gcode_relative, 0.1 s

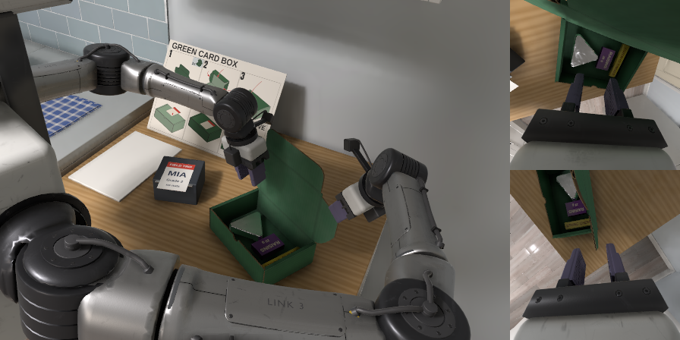R 581 -255 227, 9 50 -86, 99 -17 0, 36. L 545 -21 192, 16 -20 -97, -3 -98 19, 36. Base. Camera -54 -564 838, 59 52 -62, 70 -71 7

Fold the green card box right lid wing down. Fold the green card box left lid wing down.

T2 G91 G1 X4.8 Y8.5 Z6.1 A0.0 B-1.4 C-7.6 S35.9
